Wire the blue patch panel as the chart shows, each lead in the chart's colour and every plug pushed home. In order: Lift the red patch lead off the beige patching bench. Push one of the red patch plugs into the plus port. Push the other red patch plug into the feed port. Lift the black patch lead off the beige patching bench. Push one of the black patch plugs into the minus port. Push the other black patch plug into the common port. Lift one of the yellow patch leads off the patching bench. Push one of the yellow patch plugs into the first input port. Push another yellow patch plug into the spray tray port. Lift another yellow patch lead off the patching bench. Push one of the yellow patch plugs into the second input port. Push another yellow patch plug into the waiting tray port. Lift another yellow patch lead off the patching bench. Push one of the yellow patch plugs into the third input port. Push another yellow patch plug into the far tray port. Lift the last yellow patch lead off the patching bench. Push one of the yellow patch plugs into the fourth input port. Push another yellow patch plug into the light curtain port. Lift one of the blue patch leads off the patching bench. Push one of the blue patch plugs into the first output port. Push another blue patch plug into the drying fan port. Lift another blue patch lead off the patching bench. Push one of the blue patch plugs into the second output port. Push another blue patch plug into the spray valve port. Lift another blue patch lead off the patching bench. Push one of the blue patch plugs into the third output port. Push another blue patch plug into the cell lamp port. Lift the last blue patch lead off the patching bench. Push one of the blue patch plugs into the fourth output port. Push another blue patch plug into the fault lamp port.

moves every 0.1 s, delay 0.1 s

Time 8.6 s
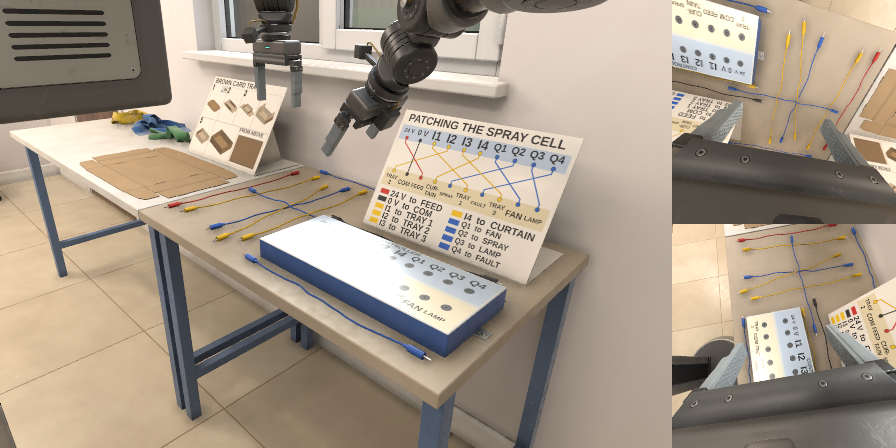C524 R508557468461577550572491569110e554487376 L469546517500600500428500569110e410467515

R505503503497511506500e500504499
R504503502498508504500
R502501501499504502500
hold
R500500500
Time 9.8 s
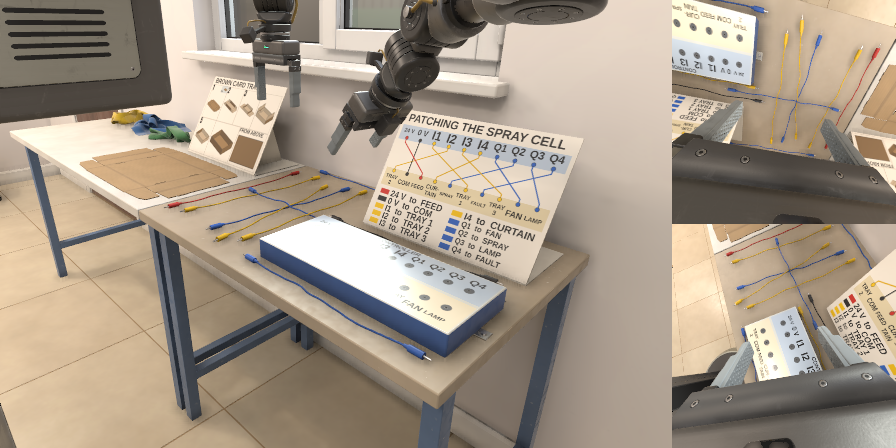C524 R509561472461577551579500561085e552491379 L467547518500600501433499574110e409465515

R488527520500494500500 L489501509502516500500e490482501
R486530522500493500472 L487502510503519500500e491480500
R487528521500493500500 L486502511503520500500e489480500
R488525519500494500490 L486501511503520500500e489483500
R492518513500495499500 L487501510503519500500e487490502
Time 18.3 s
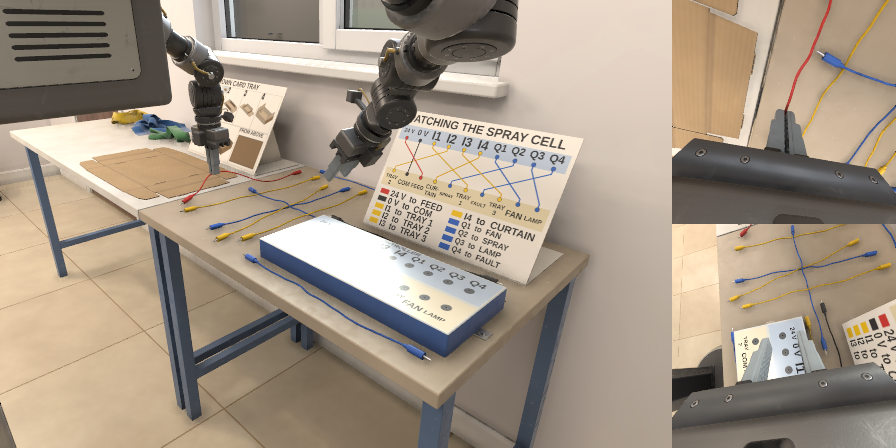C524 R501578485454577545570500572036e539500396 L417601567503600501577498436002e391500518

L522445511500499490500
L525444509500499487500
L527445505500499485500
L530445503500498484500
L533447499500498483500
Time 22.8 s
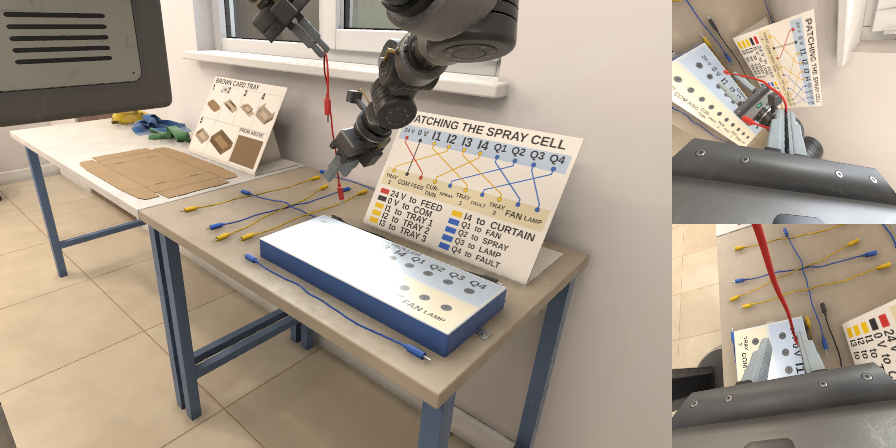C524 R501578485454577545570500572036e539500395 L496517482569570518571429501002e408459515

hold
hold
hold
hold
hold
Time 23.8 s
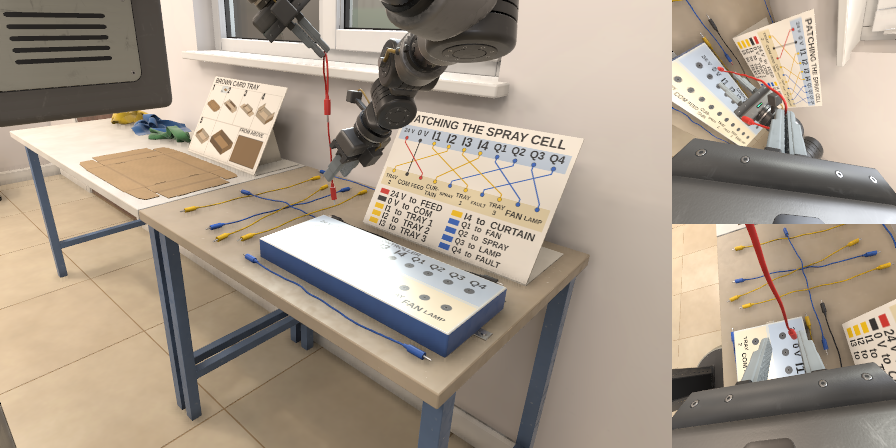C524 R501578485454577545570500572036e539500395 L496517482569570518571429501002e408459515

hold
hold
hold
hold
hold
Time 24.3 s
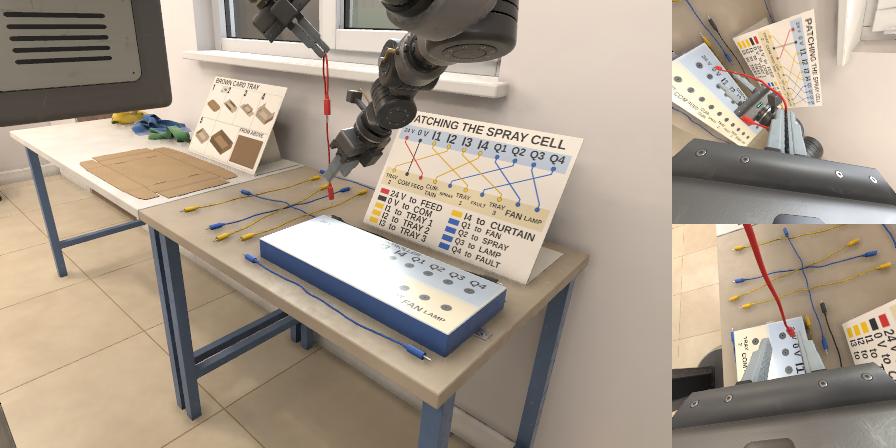C524 R501578485454577545570500572036e539500395 L496517482569570518571429501002e408459515

hold
hold
hold
hold
hold
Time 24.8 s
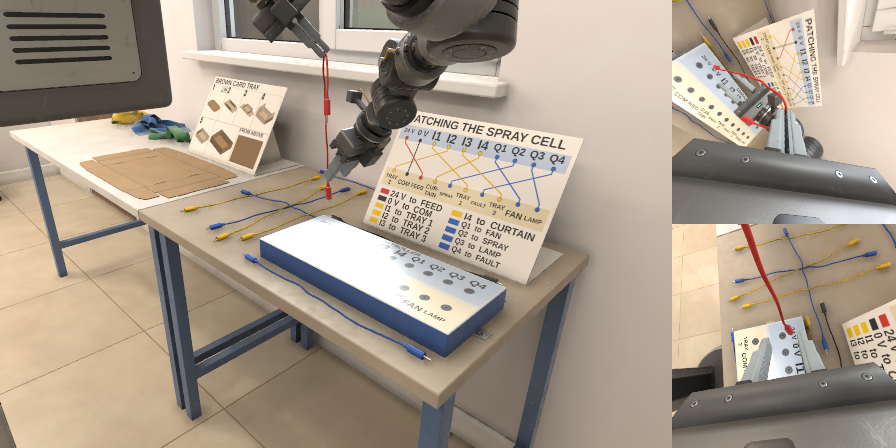C524 R501578485454577545570500572036e539500395 L496517482569570518571429501002e408459515

hold
hold
hold
hold
hold
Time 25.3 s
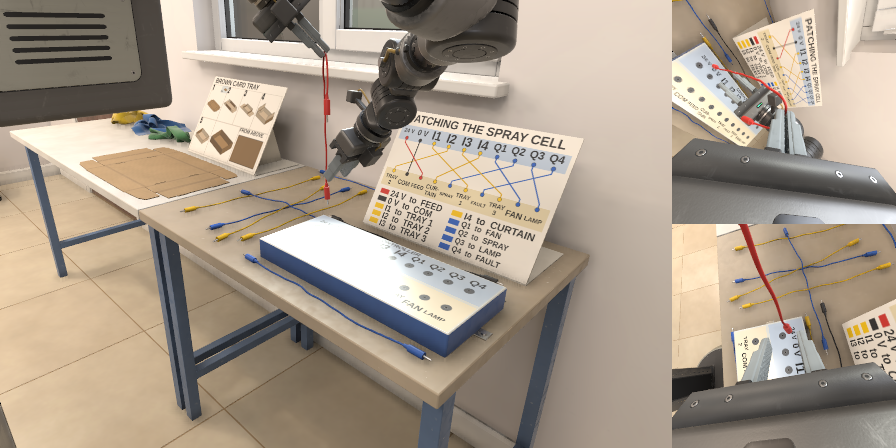C524 R501578485454577545570500572036e539500395 L496517482569570518571429501002e408459515

hold
hold
hold
hold
hold
hold
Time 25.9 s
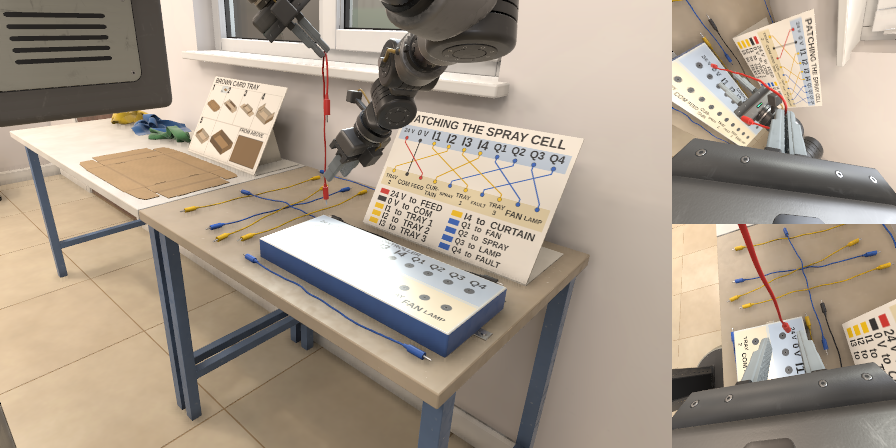C524 R501578485454577545570500572036e539500395 L496517482569570518571429501002e408459515

hold
hold
R499502501501500499500
R498506503501500498500
R495510506501500497500
R494513508501500497500
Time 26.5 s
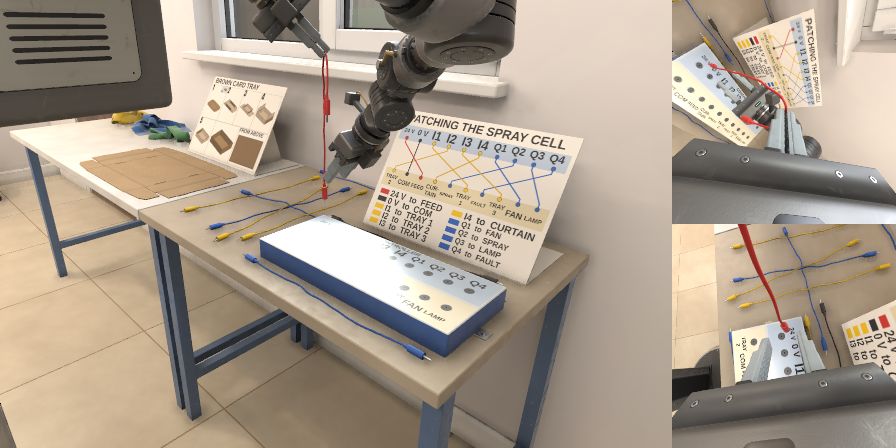C524 R501579486455577546570498572036e539501396 L496517482569570518571429501002e408459515

R491516510502500497500
R491518510501500497500
R491516510
R493513508
R495510505
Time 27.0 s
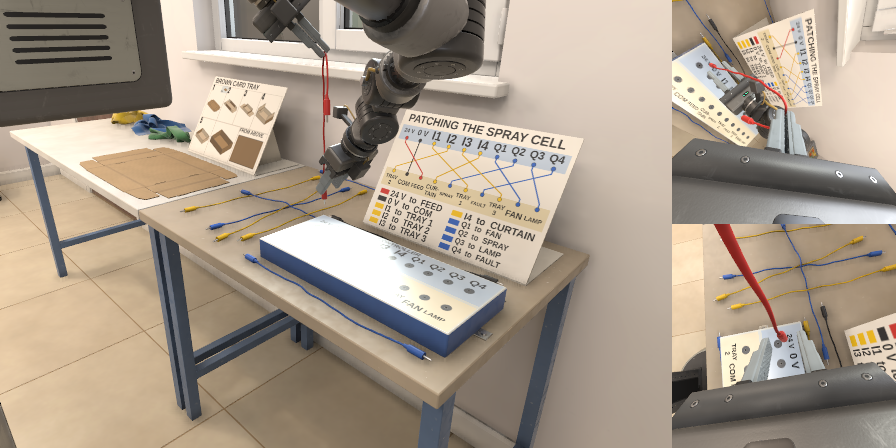C524 R497587491458578546569494572036e532505401 L496517482569570518571429501002e408459515

R497506504
R499503502
hold
hold
hold
R500500500501500500464
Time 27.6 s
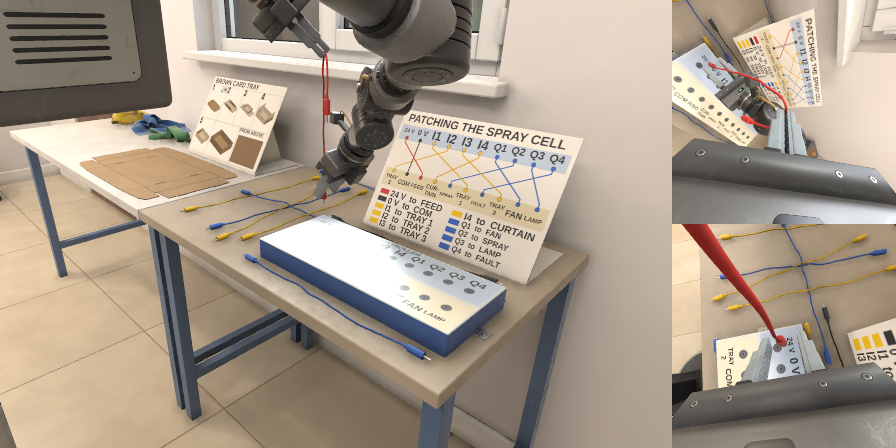C524 R495590492459578547570494572036e529507403 L496517482569570518571429501002e408459515

hold
R500500499500500500500
hold
hold
hold
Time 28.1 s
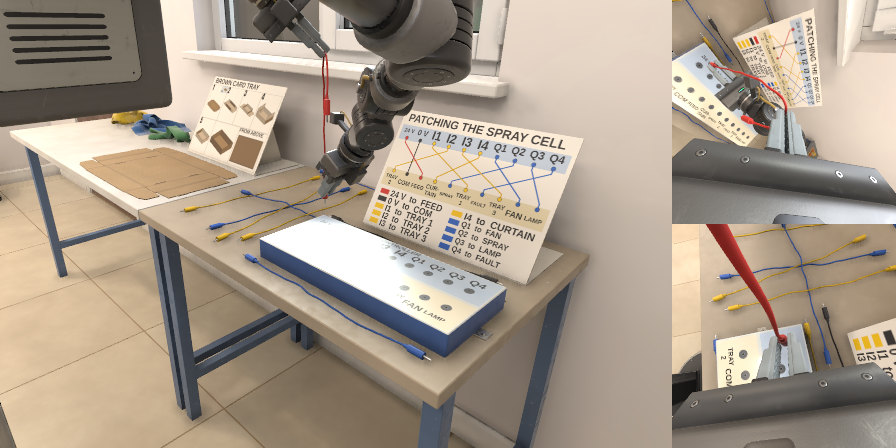C524 R495590492459578547570494572011e530508403 L496517482569570518571429501002e408459515

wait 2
R498501499500500501500 L498503499
R496503497 L496507499
R494508494499500502500 L493512499
R493511493498500503500 L491517498e497508503
R494515494 L488523497
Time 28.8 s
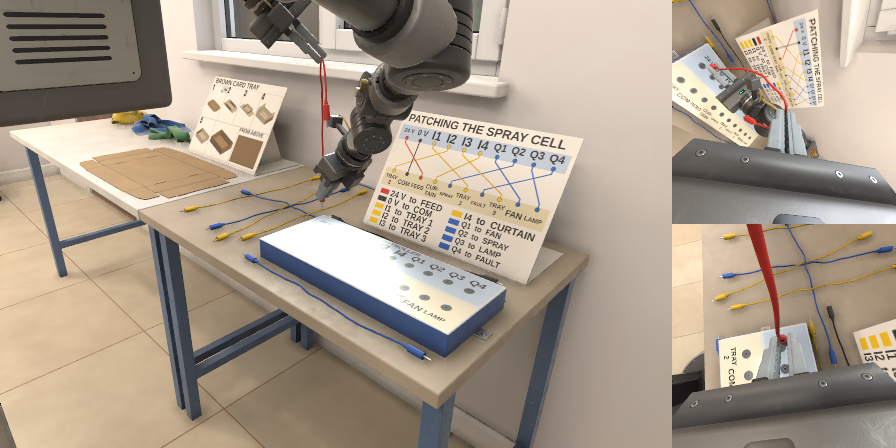C524 R494592490457578546570496572011e530509402 L494521482569570518571429501002e407461515

R494517496499500502500 L486525497
R496519497 L484528497
R498516499 L485526498
R500514499 L487524497
R500511500 L489520497
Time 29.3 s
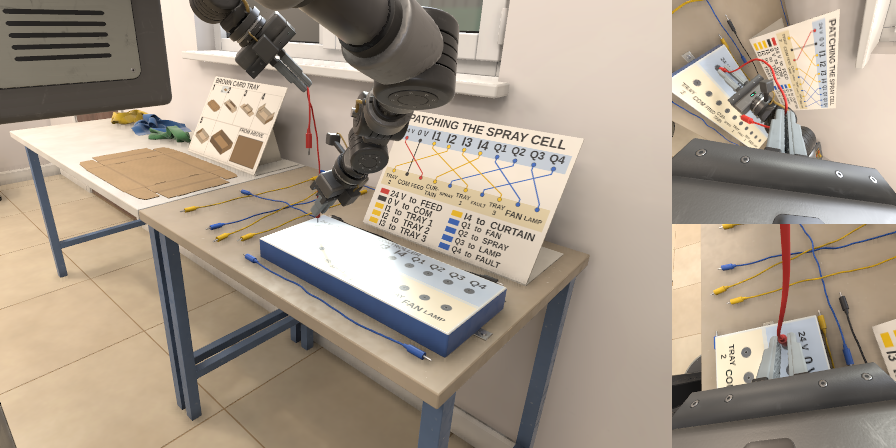C524 R492600489455577545570499572011e526514402 L487534480569570518571429501002e405470517

R500510500 L492516497
R500510500 L494510498
R500510500
R500509500
R500509500 L501501501
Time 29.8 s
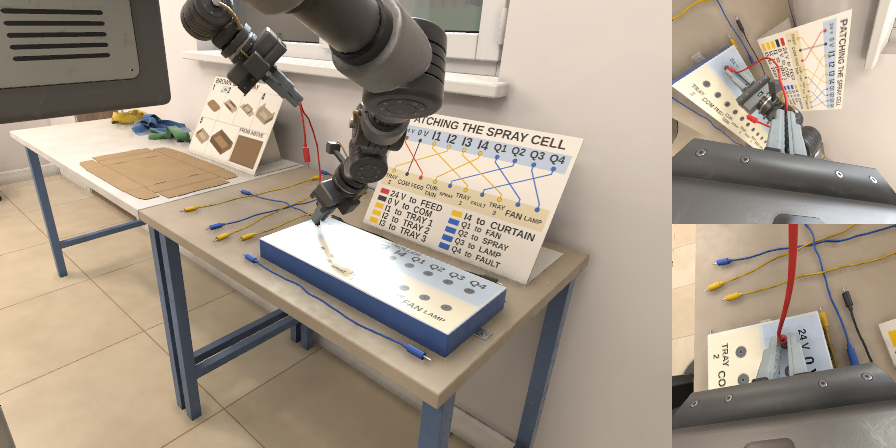C524 R492604489455577545570499572011e523517403 L484539479569570518571429501002e402476518

R501509500
hold
hold
hold
hold
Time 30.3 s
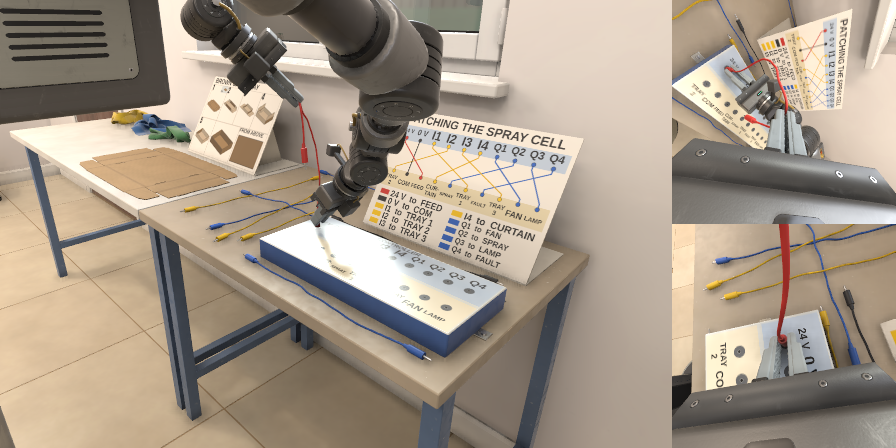C524 R492605489454576545570499572011e522518403 L484540479569570518571429501002e402477518

L501500502
hold
L501501502
hold
hold
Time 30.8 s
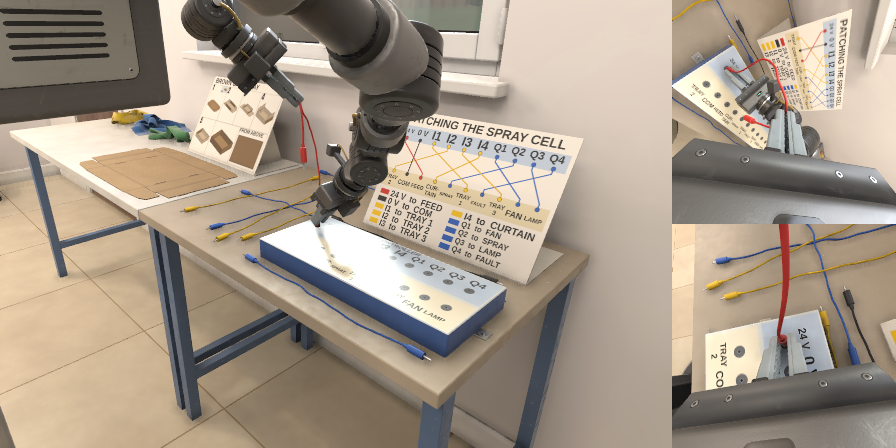C524 R492605489454576545570499572011e522518403 L484540480569570518571429501002e402477518

L501500501
R500505500
R500503500
R500502500499500499515
hold
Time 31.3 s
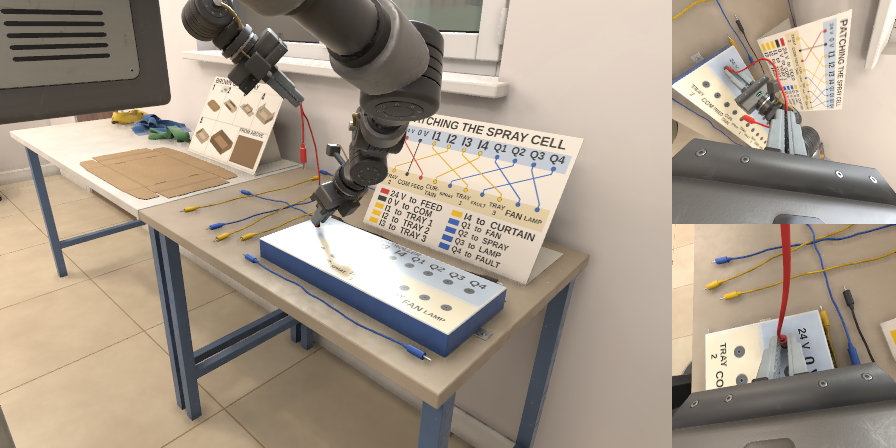C524 R492605489454577545570499572011e522518403 L484540480569570518571429501002e402477518

hold
hold
R500499499
hold
hold
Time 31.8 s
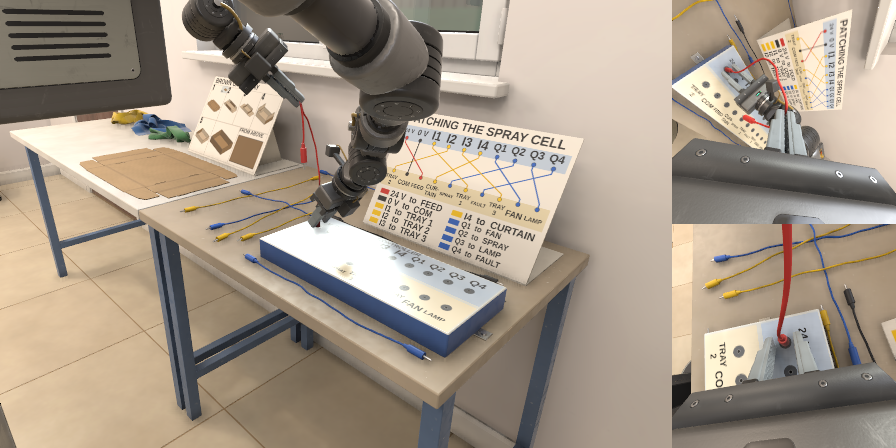C524 R492606489455577545570499572026e522518403 L484540480569570518571429501002e402477518

hold
R502496498
R505491495500500500504
R510483490e521487489
R514477486e528482484
R519468482e534477478
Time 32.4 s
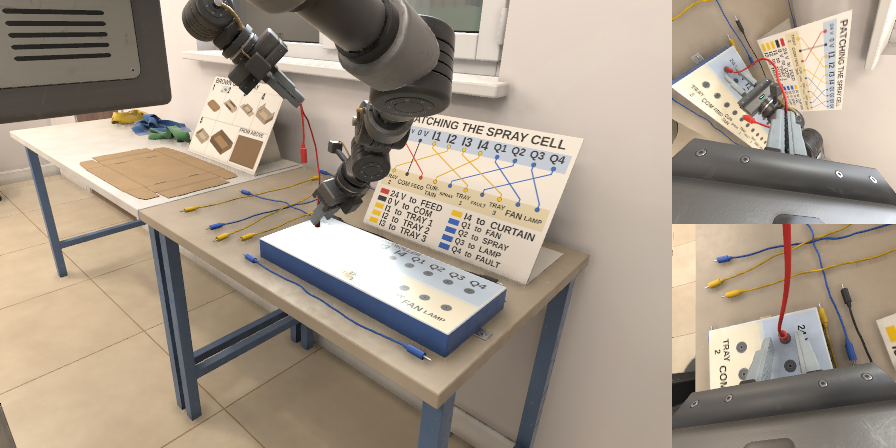C524 R493602487455577545570499572030e526516401 L484540480569570518571429501002e402477518

R522462478500501501504e536476475
R523456478500502501500e536470470
R522453478500503500500
R518449481500506500500
R515447484500509501500
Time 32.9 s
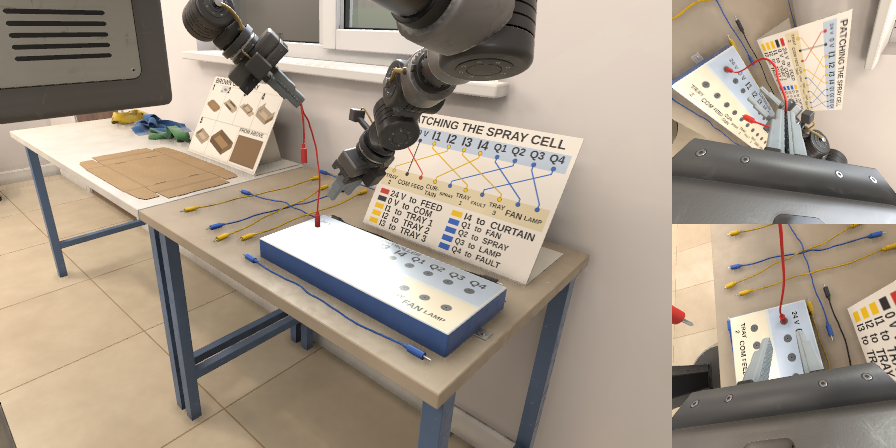C524 R504583476456577547572498570034e544502388 L484540480569570518571429501002e402477518

R509447486500512501500
R502451485500515501505
R493460482500517501500e513481479
R485468479500518500500e509484485
R477479477500519500497e504488494
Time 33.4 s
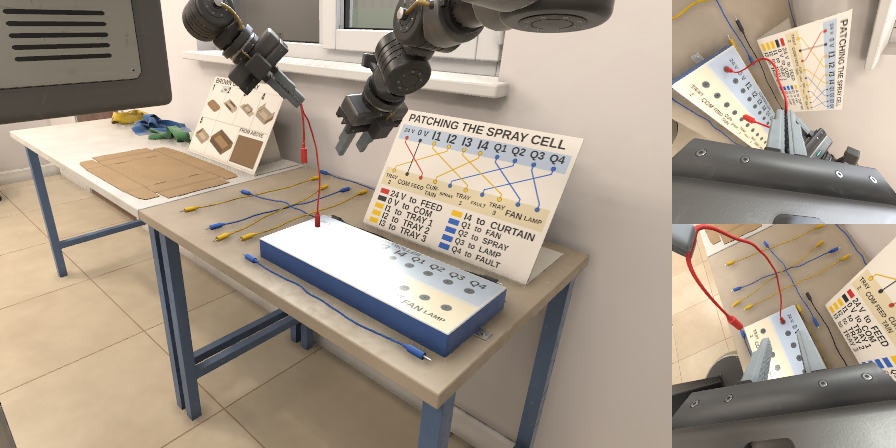C524 R507558468468577555586499551039e554490374 L484540480569570518571429501002e402477518

R472487477500520501500e499495503
R468493480499520501500
R467495487500519501500
R470498495500517500500
R475499502500515500500
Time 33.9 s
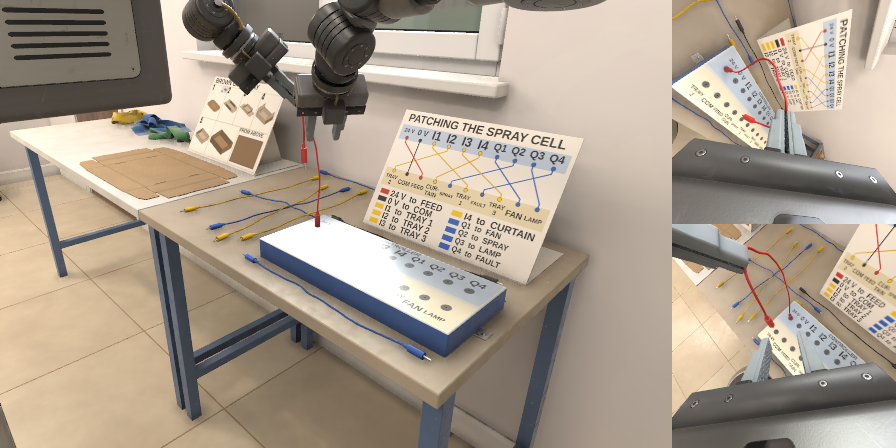C524 R492551457490576564599500516036e551486383 L484540480569570518571429501002e402477518

R482499506500512500500
R488499506500508500500
hold
R499500500
hold
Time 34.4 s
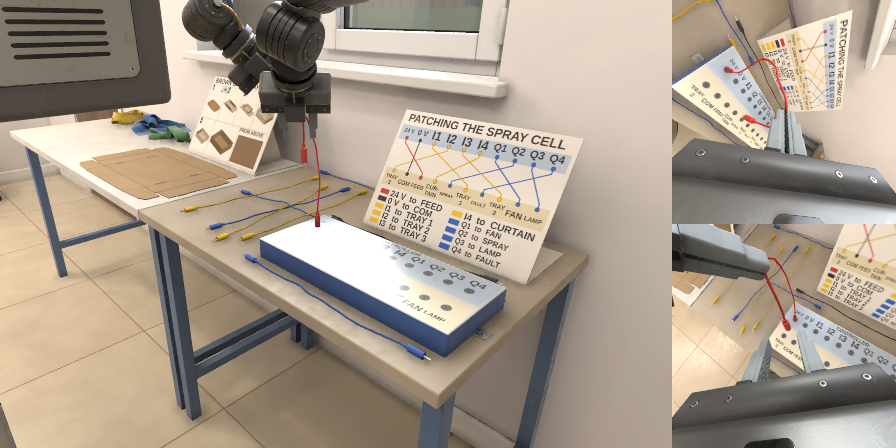C524 R485551459499576565600500501036e543482395 L484540480569570518571429501002e402477518

R500500500
hold
R499501502499500500500
R500502503497500499500
R501505507495500499500
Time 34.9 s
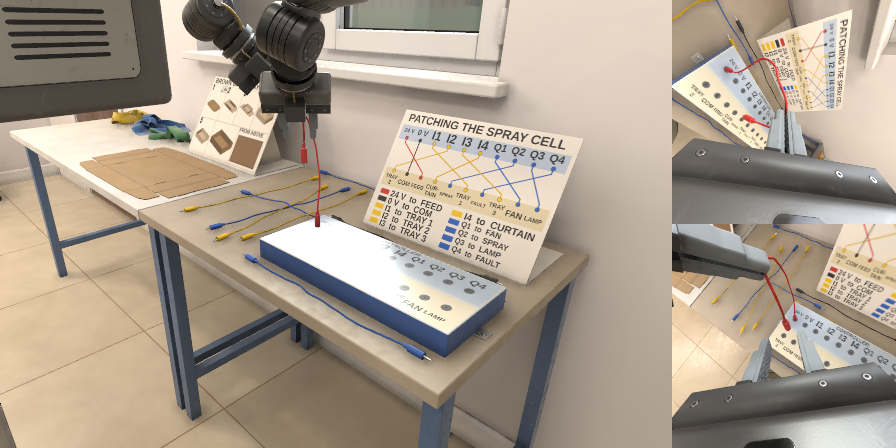C524 R485551460499577564600500501036e543482395 L484540480569570518571429501002e402477518

R502509511493500498500
R502514514492500497500
R502517516493500497500e486502515
R501519515495500498500e488506512
R501518513
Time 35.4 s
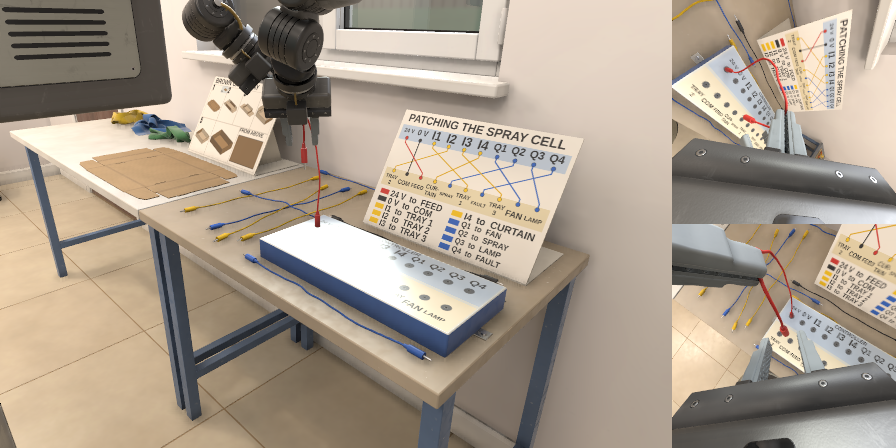C524 R486556465502583555600496502036e538482401 L484540480569570518571429501002e402477518

R501515509499500500500
R501509506
R500505503
hold
hold
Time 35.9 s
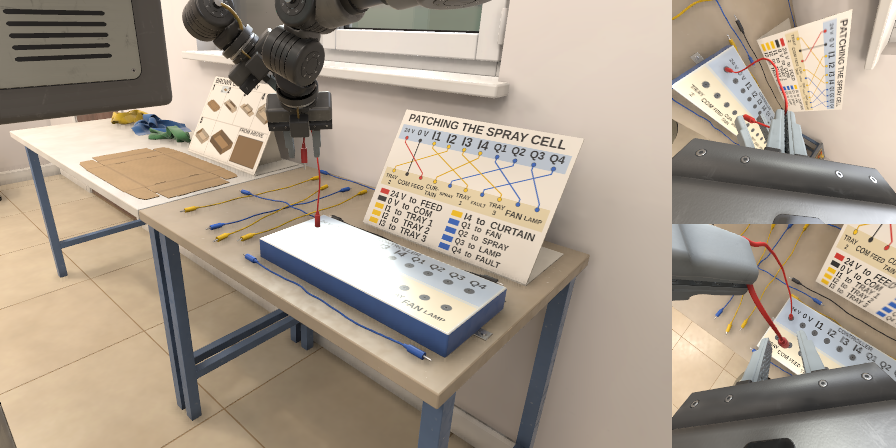C524 R486563470503585553600496502036e536486403 L484540480569570518571429501002e402477518

hold
hold
R501500500500500500464
hold
hold
hold
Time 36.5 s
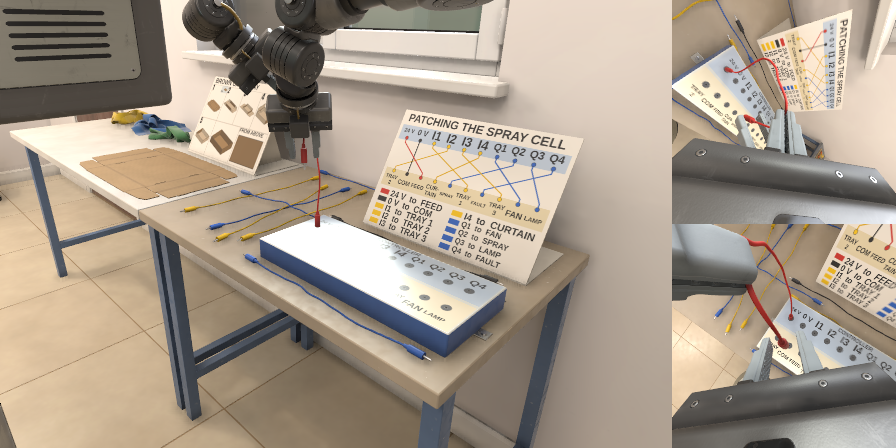C524 R486563470503585553600495502019e536486403 L484540480569570518571429501002e402477518

hold
hold
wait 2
L500500500500500500528
hold
hold
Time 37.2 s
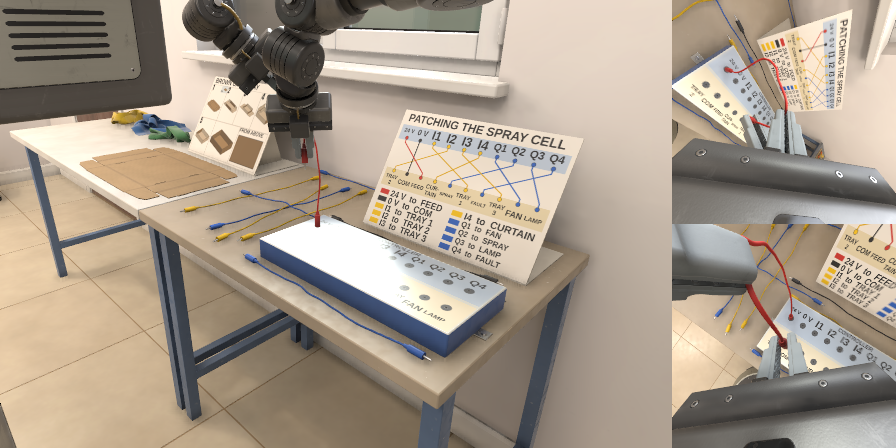C524 R486563470503585553600495502011e536486403 L484540480569570518571429501017e402477518

hold
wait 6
L499499499
L499499498
hold
hold
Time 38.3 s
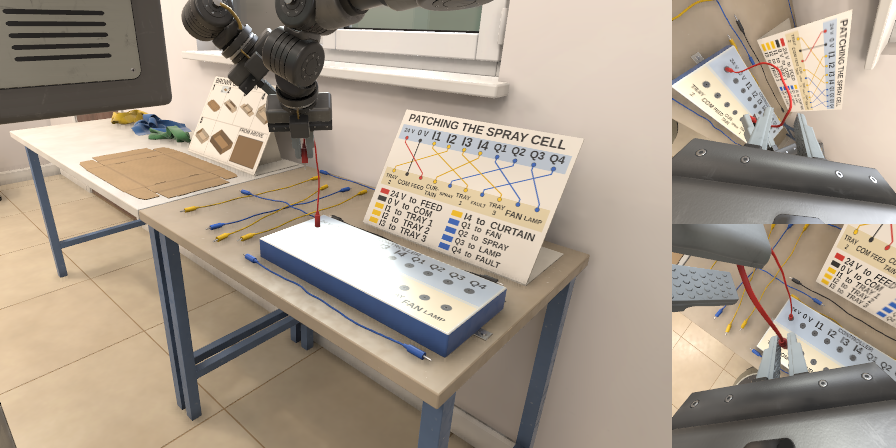C524 R486563470503585553600495502011e536486403 L484540480569570518571429501030e402477518

hold
R497501494501499500500 L499498499501502500500
R495503488502498501500 L497496499501505500500
R494510481503496502500 L495494499501509501500
R495518478504494502500 L494493499502513501500
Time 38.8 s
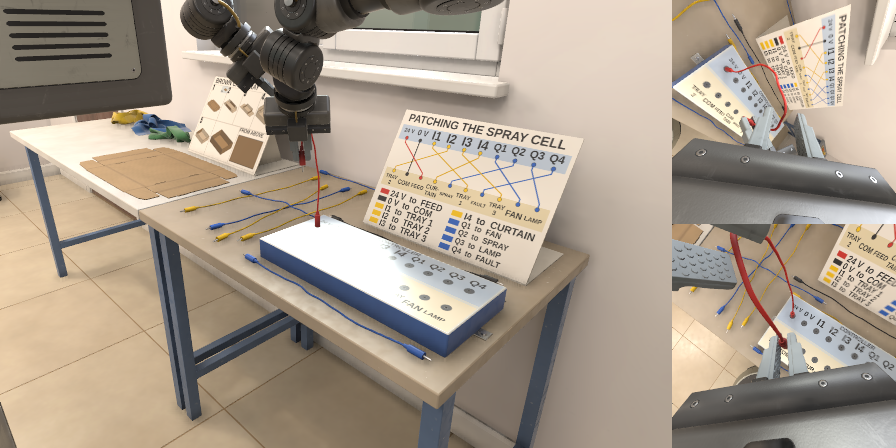C524 R485564467501584555600496504011e537487402 L483539479570570516571429497030e401477519

R499530476505493502500e520535465 L496491501502517501500
R503538479506493503500e521543455 L498491504502519501500
R509542486506493503500e517543453 L501491508502520501500
R513542494505494502500 L503492511503521502500
R516539502504496501500 L505493513503521502500
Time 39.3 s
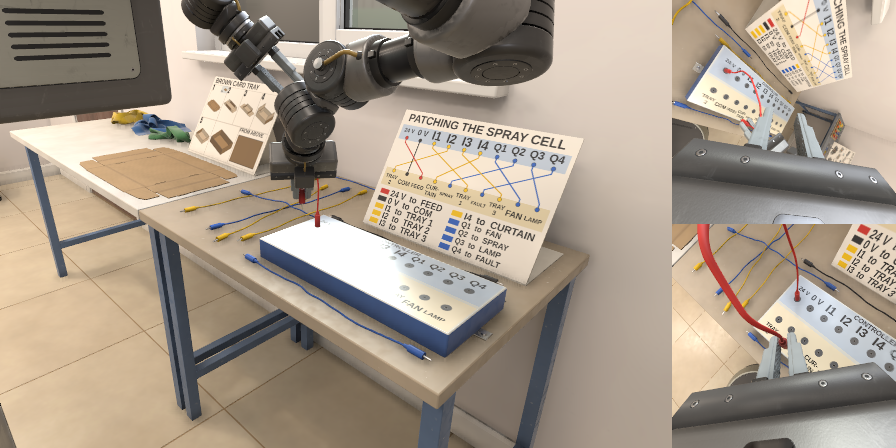C524 R486581458491579561599499515011e545504385 L482535481570571497568432473030e386479522

R516536506503497501500 L506493515502521501500
R514528510 L505494513502519501500e495493501
R512521510 L504495512502515501500
R508515508 L503496508502511501500
R506509505 L502497505501507501500
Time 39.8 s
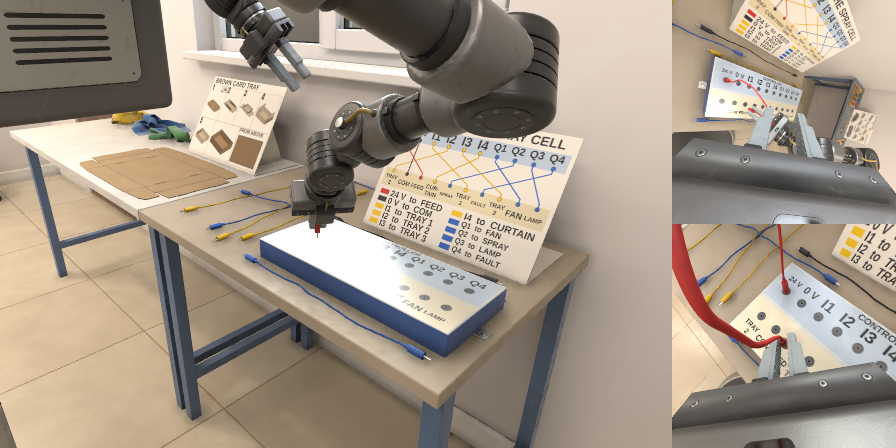C524 R493596461488577563598500519011e545516376 L485532488564574478557435450030e381476522

L501499502500504500500
L500500501
L499500500500500500500
hold
hold
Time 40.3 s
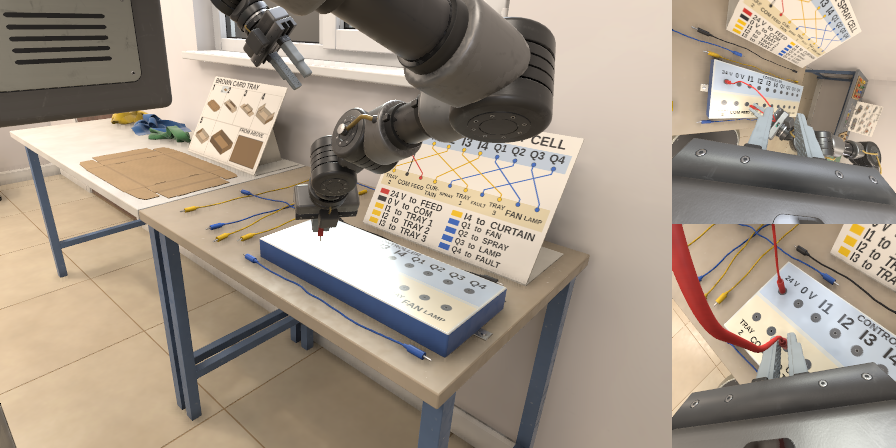C524 R494598462488577563598500519011e544518376 L485531489563574475555436447030e382476522

L501500500
hold
L500500500
hold
R500501500
R500502500
R499504500
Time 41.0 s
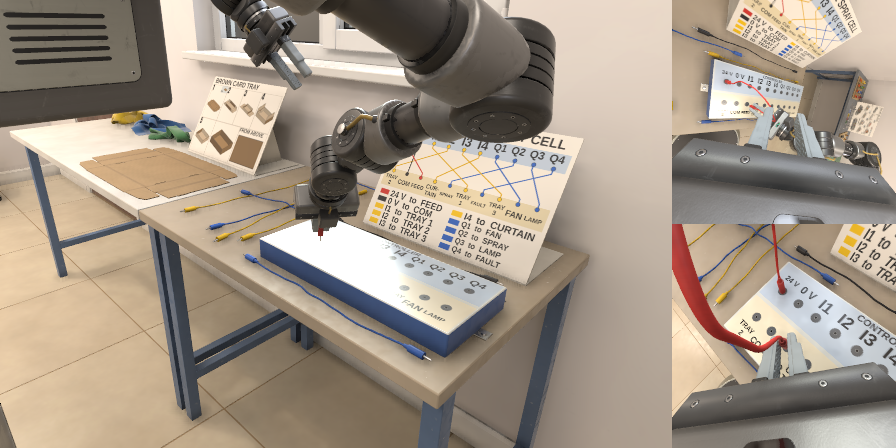C524 R494598462488577563598500519011e544518376 L485531489563574475555436447030e382476522

R499506500501500500500e498501500
R500508500
R500509500
R500510500
R500510500
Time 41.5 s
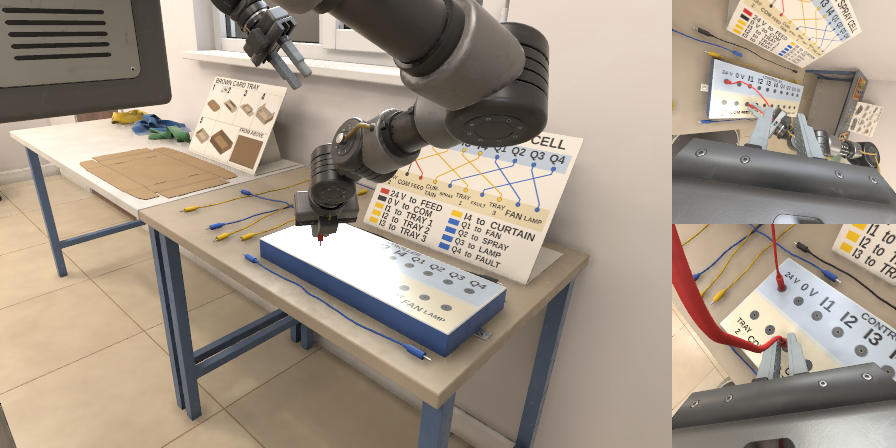C524 R494601462488576564598500519011e543519376 L485531489563574475555436447030e382476522

R500510500
R500510500
R500509500500500501500
R500509500
hold
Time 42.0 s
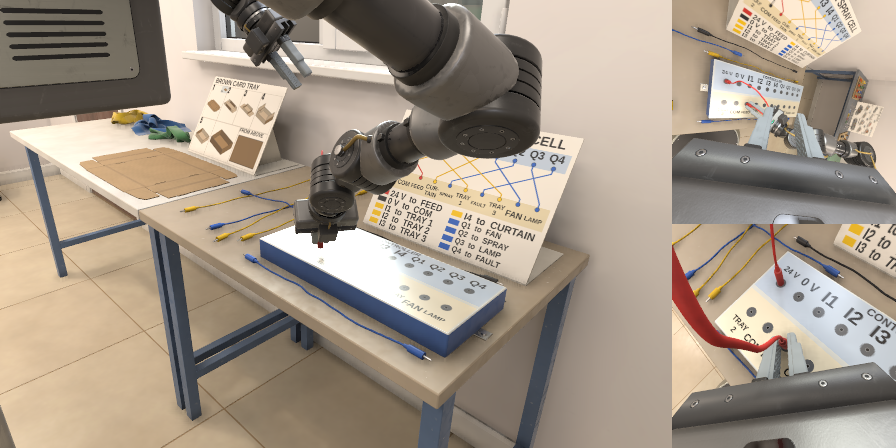C524 R494604462488575564598500518011e542522376 L485531488563574475555436446030e382476522

hold
R500504500
R500502499499500500515
hold
hold
R500501500
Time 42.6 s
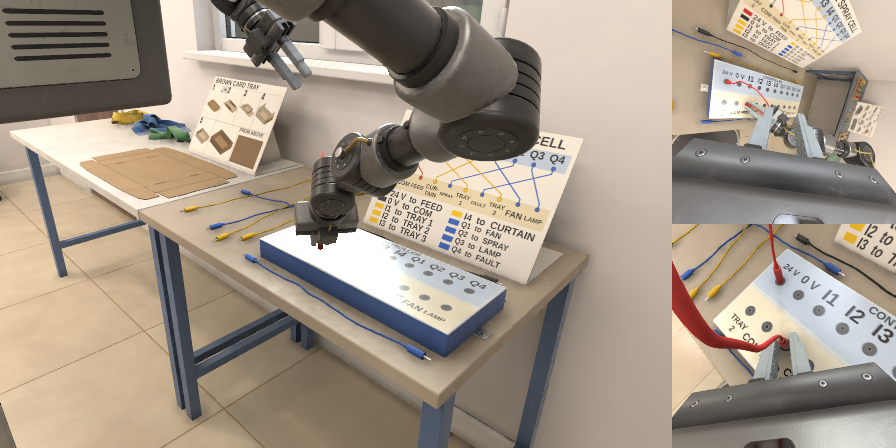C524 R494606462488576564598501518026e542522376 L485531489563574475555436447030e382476522

hold
hold
hold
R500496497 L499502502501502501500
R501492493 L497504505503504501500
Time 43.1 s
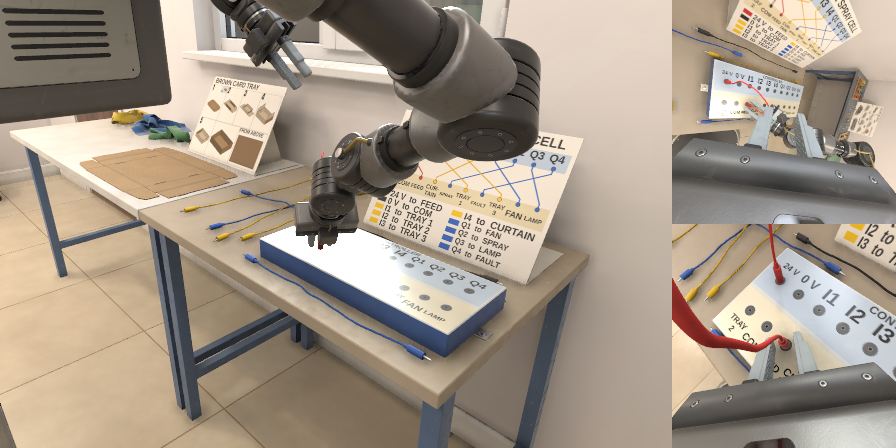C524 R494605462488576564598501519026e542522376 L485531489563574475555436446030e382476522

R503484487 L494506508505507502500
R504477481e515484486 L491508512506510503500
R504468475e519478482 L488510516508513503500
R503462472500498500505e521474480 L487512518510515504500
R501455473500496500500e521469481 L486513520510517504500
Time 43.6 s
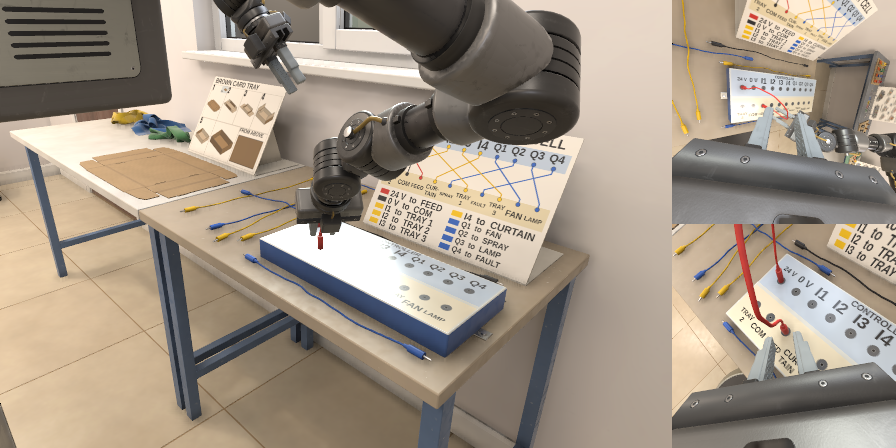C524 R495594453488576564598500519026e548516370 L481535495555579474547444431030e382474522

R497451476500494500504e519464486 L487513520510517504500
R493447482500491500500e515459494 L486513520510516504500
R489446487499488500500e512455501 L486513520511516505500
R486444491499487500503e508452507 L486513521511516505500
R485446493499486500505e505450509 L487512521510516504504
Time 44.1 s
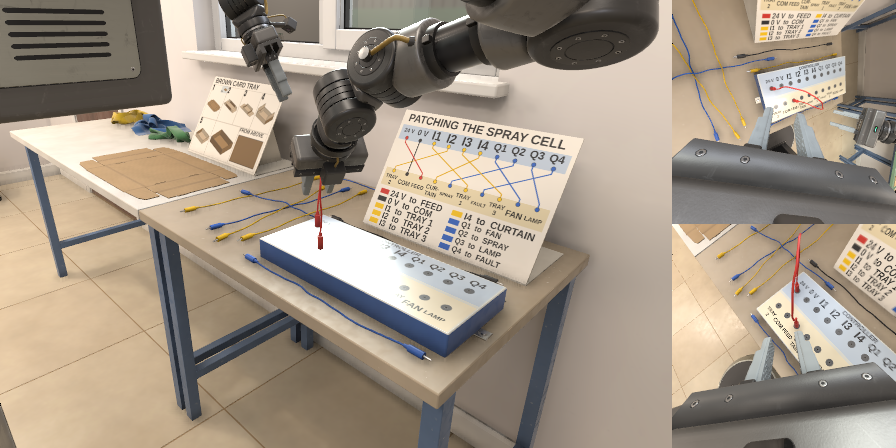C524 R493568443479576562595500533030e557498364 L474542505541588475527462412030e384471522

R485451494499487500500e503452509 L486513521510516504500
R487457496499488499505 L486512521510516504500
R490468497499491500500 L486513521511516504500
R494480498500494500500 L487513520511516505497
R497490499 L487513521511516505500
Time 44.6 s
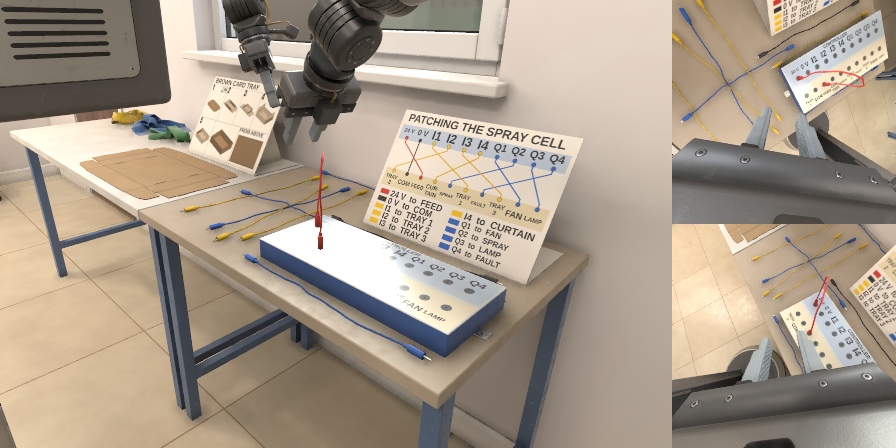C524 R486547440468577556587500550036e558476367 L467549516528594481502479402034e388467521

L488511521510516504500
L488511519509514504500
L490509516508512503500
L492507512506509502500
L495504508504506501500
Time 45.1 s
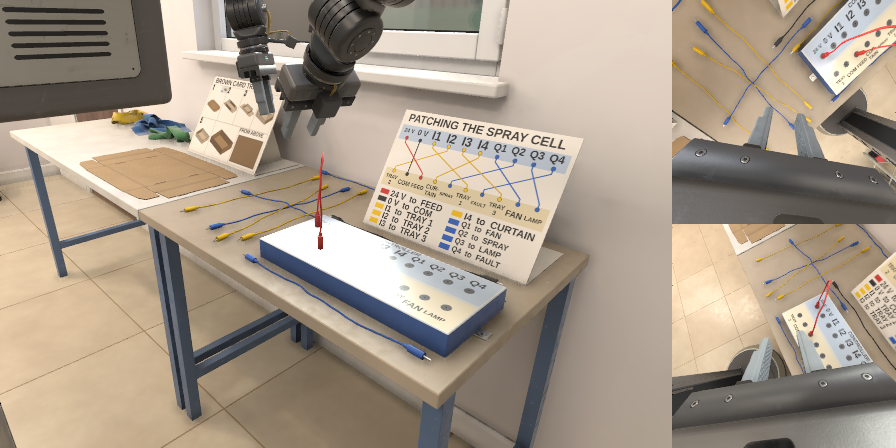C524 R486546440467576556586500551036e558474367 L461554525518598490478494403031e391465520

hold
L500500501
hold
hold
B503500495
B513500481
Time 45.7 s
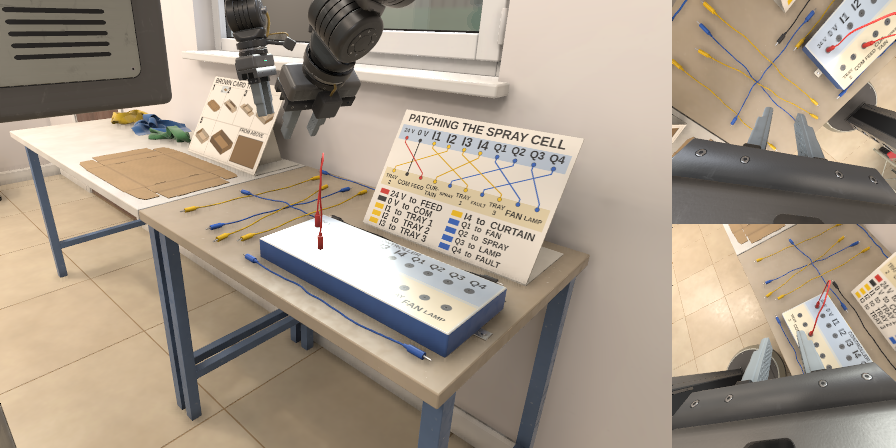C524 R486546440467576556586500551036e558475367 L460555527517598492475497403031e392465521

R501500500 L501500500500500501500 B526499462
L505502501 B535498449
R507502501 B536498446
L505502500 B530499456
R498498498500500500500 B519499472
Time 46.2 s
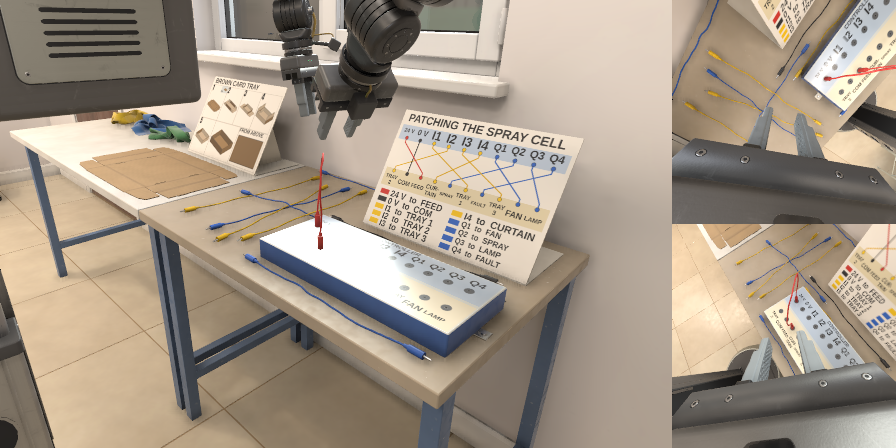C524 R504546439474576559592500540036e566474356 L490555528515598490463496407031e421465530

L492496498
R490497498
hold
hold
hold
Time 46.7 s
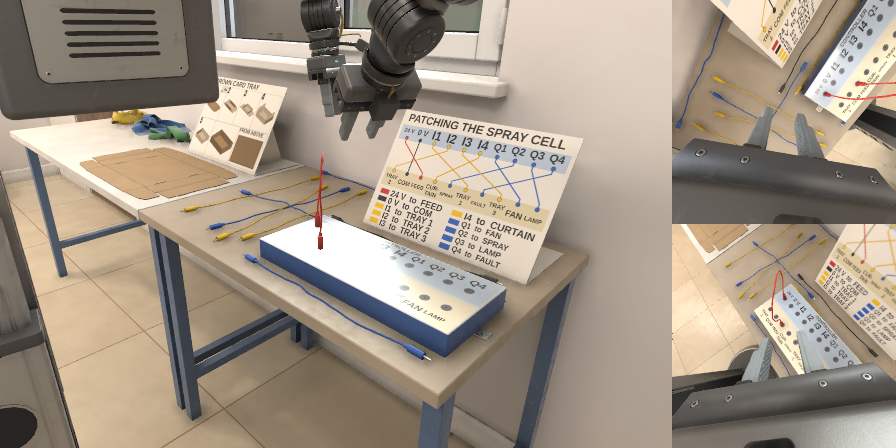C524 R509545436478576560594499535036e568474352 L499554526515598489458497409031e432465532

hold
hold
hold
hold
L499499500
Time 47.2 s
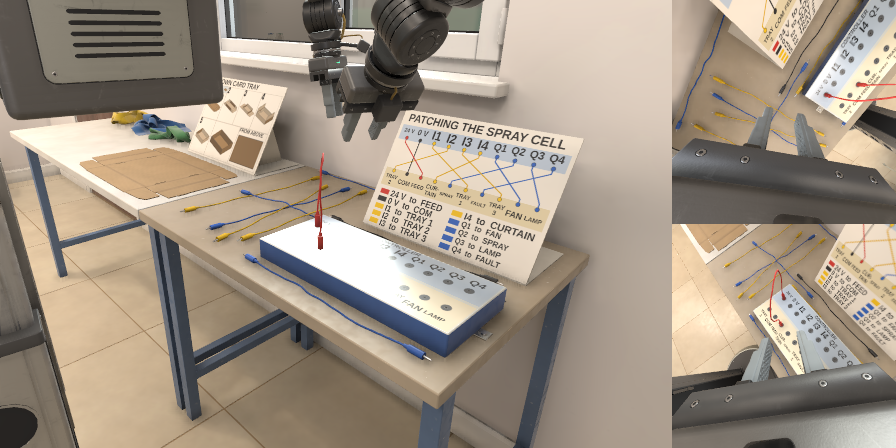C524 R510545437477576560594500535036e568474352 L500555526515598489458496409031e432465532

L502502500
L502506500501502501500
L500511500501504502500
L498519500503507503500
L498528500504510503500
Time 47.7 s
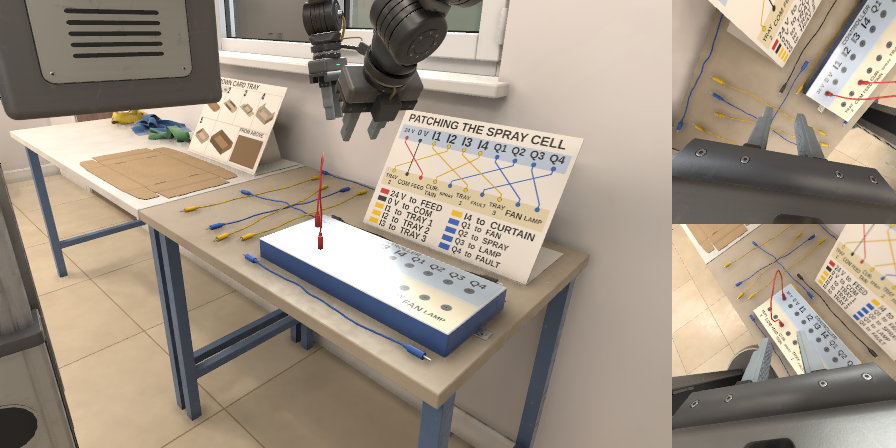C524 R510546437477576560594500535036e568474352 L500557527513599490456497410031e433466532

L499538500505513504500
L501544500505514505500
L504547497505514505500
L508546492505512504500
L512545487504509504500
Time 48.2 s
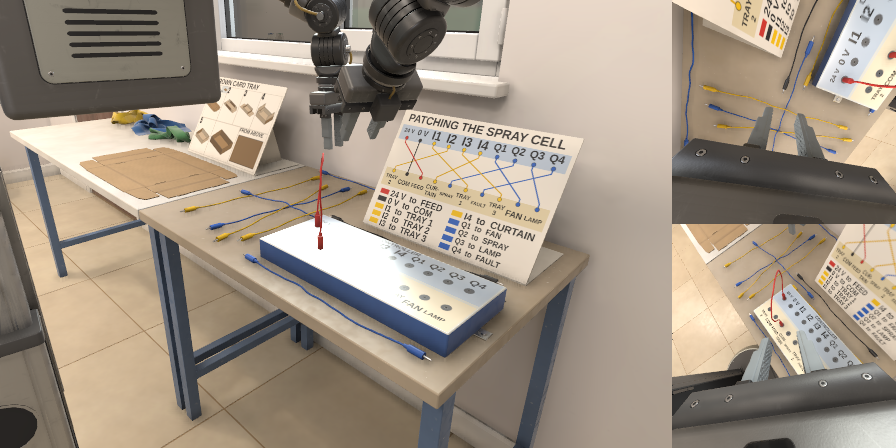C524 R510546437477577560594500535036e568474352 L500576526504600495438499421031e444476527

L516540484503506502500
L516534484502503501500
L514526486
L510517490501501500500
L506509494
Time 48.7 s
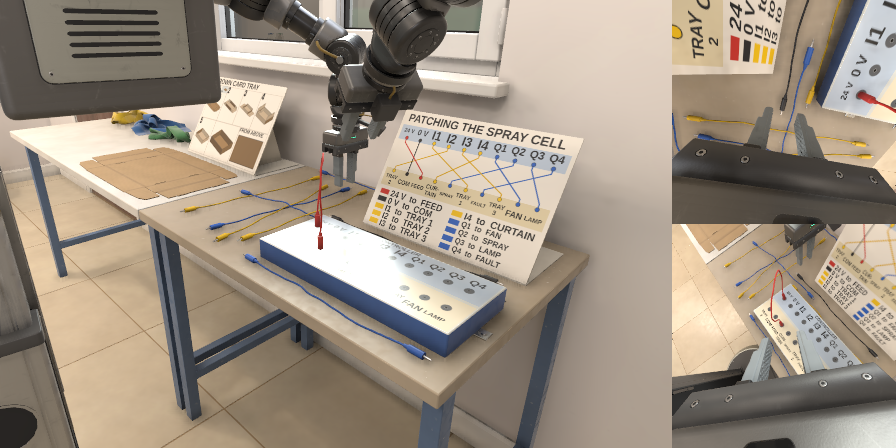C524 R510546437477576560594500535036e568474352 L508596519500600500431499428031e459491515

hold
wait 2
L500500500
hold
hold
L502504497500500500503
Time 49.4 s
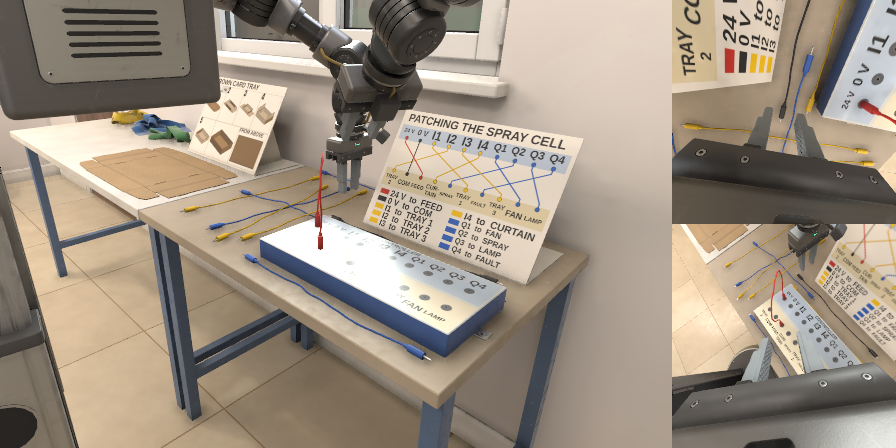C524 R510546437477576560594500535036e568474352 L509598518500600500430500429031e460491515

L505509495500500500495
L510517490
L515522488500500500487
L518529484
L518531484
